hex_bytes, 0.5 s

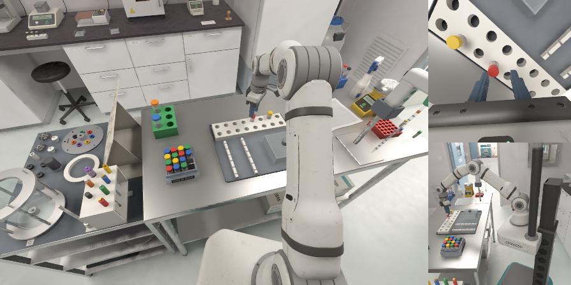R 181 604 671, 0 100 0, -52 0 -85, 37. Base. Head 13 51. Camera 700, 0 78 63, 100 0 0

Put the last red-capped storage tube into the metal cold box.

82A78682F800800800A94800800800800800
